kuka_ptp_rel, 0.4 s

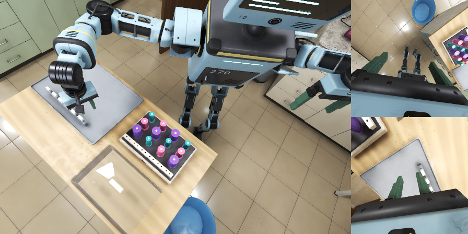R joints 82 101 -56 98 96 -93 -37, 334 -617 1026, 0 1 -100, 59 -81 0, 35. L joints 144 28 -77 91 -59 115 -107, 412 129 1285, 0 0 -100, 0 -100 0, 110. Torso joints 445. Base. Camera 695 -343 1692, -46 11 -88, -1 99 13

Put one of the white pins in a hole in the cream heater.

R: PTP_REL {A1 -2.48, A2 -2.00, A3 -2.92, A4 -10.00, A5 -0.93, A6 4.54, A7 -22.11}
